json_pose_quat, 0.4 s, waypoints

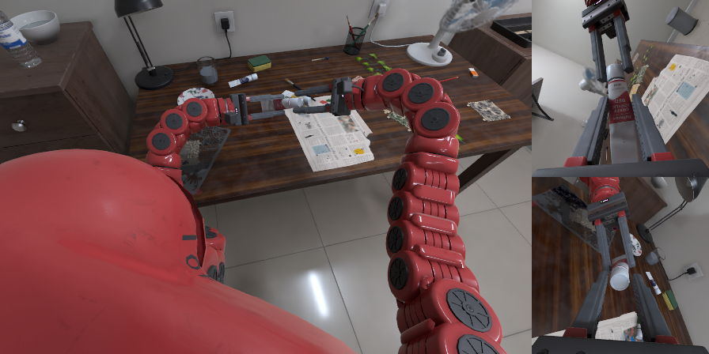R 635 250 211, -8 90 -44, 72 36 60, 34. L 624 302 188, 74 -67 -7, -39 -35 -85, 32. Camera 144 41 614, 48 31 -82, 54 -84 0
{"right": {"position": [0.635, 0.250, 0.211], "rotation": [0.238, -0.312, -0.789, -0.474], "gripper": 0.034}, "left": {"position": [0.624, 0.302, 0.188], "rotation": [0.098, -0.467, 0.563, -0.675], "gripper": 0.032}}

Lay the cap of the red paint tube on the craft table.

{"right": {"gripper": 0.026}, "left": {"gripper": 0.030}}
